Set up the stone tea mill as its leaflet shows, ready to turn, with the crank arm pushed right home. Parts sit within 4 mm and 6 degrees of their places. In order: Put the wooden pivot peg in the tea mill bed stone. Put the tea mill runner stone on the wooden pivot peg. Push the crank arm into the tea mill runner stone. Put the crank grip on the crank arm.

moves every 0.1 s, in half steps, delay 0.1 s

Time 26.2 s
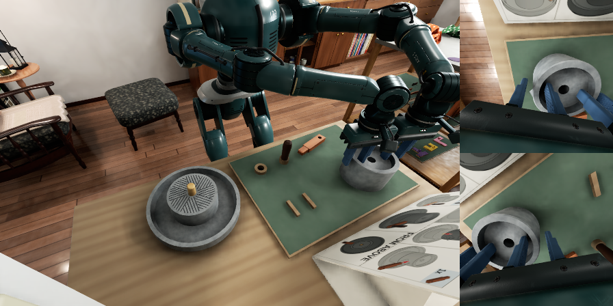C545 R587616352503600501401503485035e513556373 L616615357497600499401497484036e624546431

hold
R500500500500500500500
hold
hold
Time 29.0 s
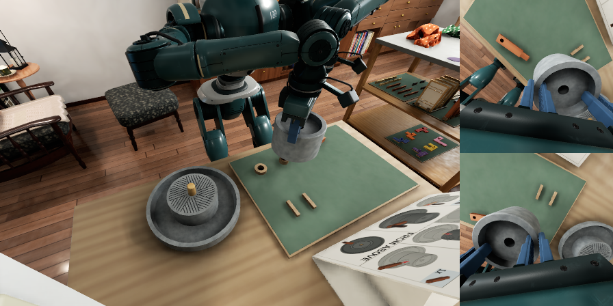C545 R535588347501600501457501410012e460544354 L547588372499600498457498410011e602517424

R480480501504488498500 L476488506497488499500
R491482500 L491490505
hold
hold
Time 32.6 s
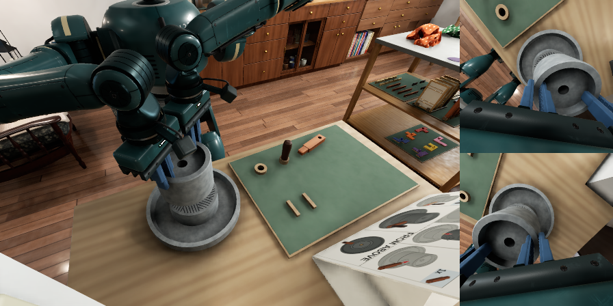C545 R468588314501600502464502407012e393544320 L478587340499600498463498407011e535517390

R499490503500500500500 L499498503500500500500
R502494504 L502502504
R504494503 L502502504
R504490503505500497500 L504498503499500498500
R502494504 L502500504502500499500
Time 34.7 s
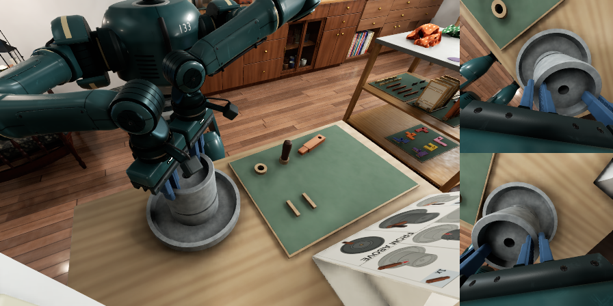C545 R469599314501600502464502407012e393549320 L479598341499600500463500407011e535522387

R499496503 L499498503
R499498503 L499500503
R498500501 L499502503
R498502501 L498502501
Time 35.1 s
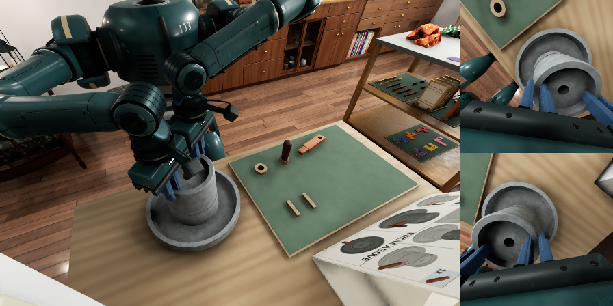C545 R469599314500600501464501407012e394549320 L479598341499600499463499407011e536522387

hold
hold
R500492500500500500500 L500494500500500500500
hold
hold
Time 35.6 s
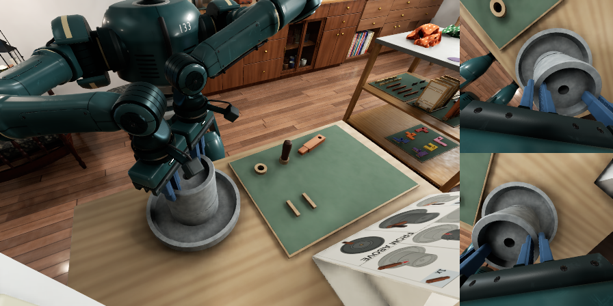C545 R469599314500600500464500407012e394549320 L479598341499600499463499407011e536522387

R498492501
R498490501500500500500
hold
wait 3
R501500502500500500522 L499500503500500500522
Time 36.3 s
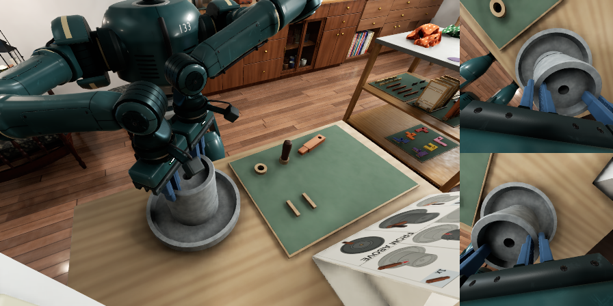C545 R469599314500600500464500407012e394549320 L479598341499600500463499407011e536522387

hold
L501500502
R498502501
R498502501
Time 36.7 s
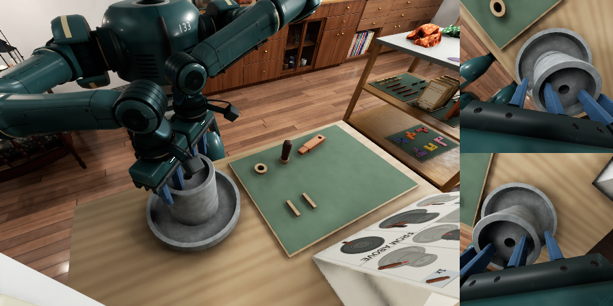C545 R469599314500600500464500407034e394549320 L479598341498600499463499407033e536522387

hold
R498502501502500499500 L500494500
R498506501505500497500 L498484501499500498500
R498504501505500497500 L502472504499494498500
R500496500504500498500 L511466508499484498500
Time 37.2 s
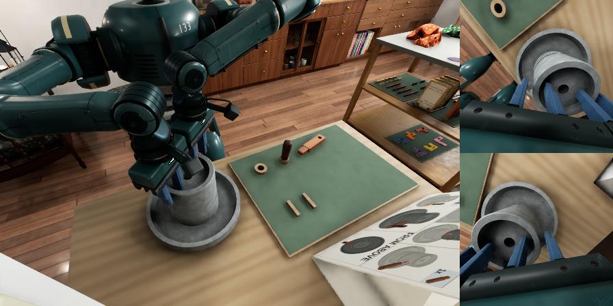C545 R469600314501600502464502407034e393550320 L479596341499600499464499407033e536520388

R498490501 L525472514500468500517
R498482501 L541486522500450500500
R494480501500502500500 L551496528502438499500
R487478500500504500500 L552500530502434499500e528476540
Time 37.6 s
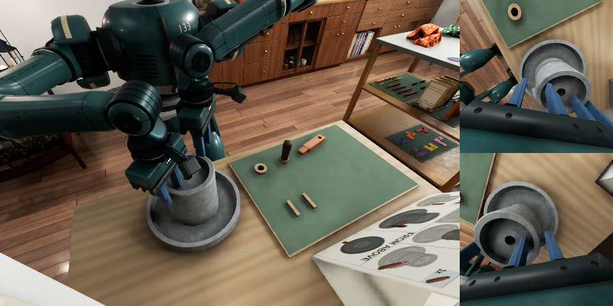C545 R468597314502600503463503407034e392549320 L485592344500600499492499400047e541516394

R478478498500506500500 L551502528500432500500
R474478498500506500500 L551504528500434500500
R470482498500508500500 L552508530502434499500
R467486497500508500500 L552512530502432499500
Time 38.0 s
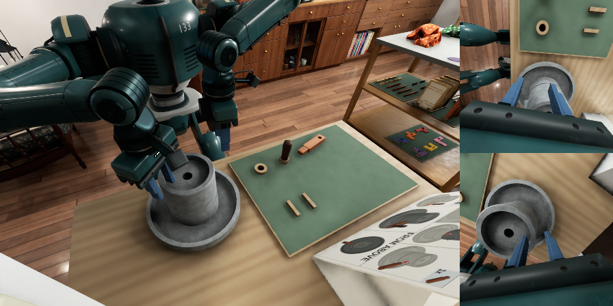C545 R464593314502600503459503409034e387547320 L497592351500600499540499409050e547513403

R467488497500508500500 L552512530500434500500e521486541
R467488497498510501500 L553512529500434500500
R467490497498510501500 L552512530502434499500
R465492498501510502500 L551514528502434499500e534512539
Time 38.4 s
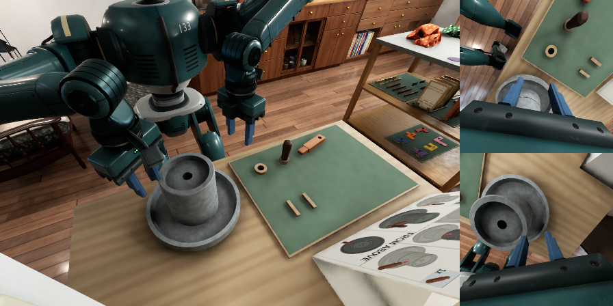C545 R456590313502600502453503412034e380546322 L508595357500600500580500440050e553511412

R465492498501508502500 L551512528499434498500e545534539
R465492498500508500500 L552514530500432500500e550542544
R465492498500510500500 L552514530502432499500e543538543
R464492496500510500500 L551514528502434499500e541540544
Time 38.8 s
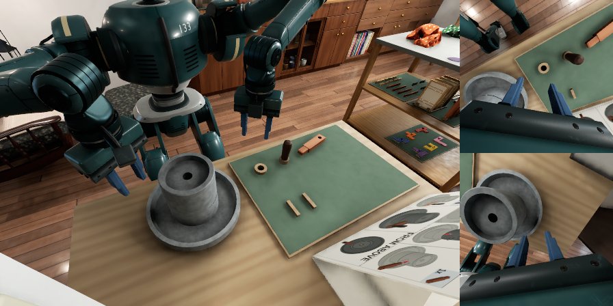C545 R450589313502600502448503415034e375546323 L518598362500600500598500479050e560516419

R464492496500510500500 L551512528502434499500e538544548
R465492498500510500500 L553512529502432499500e535542549
R465492498500510500500 L552514530501432497500e526532550
R465492498501508502500 L551514528499434498500e524536551
